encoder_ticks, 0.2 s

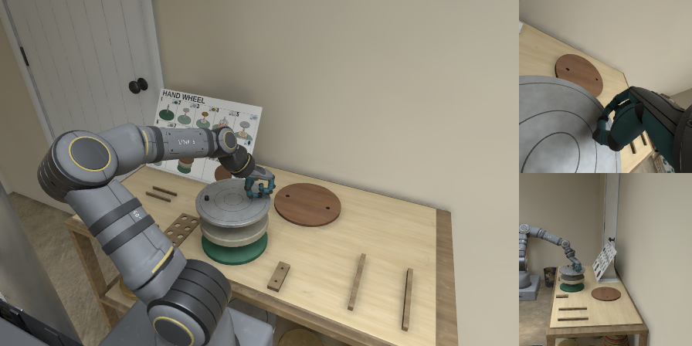R joints 85 -44 89 119 20 40 45, 452 53 164, -2 -2 -100, 71 -71 0, 3, tips 15 27 90, 16 47 91, 5 37 54. Torso joints 510. Base. Camera -190 -218 701, 77 33 -55, 41 -91 2
3013,1542,3066,3407,2275,2505,2558,3,15,27,90,16,47,91,5,37,54,510,0,0,2048

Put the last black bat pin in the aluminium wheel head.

3015,1541,3071,3411,2277,2499,2559,0,16,31,89,16,43,90,5,37,54,510,0,0,2048
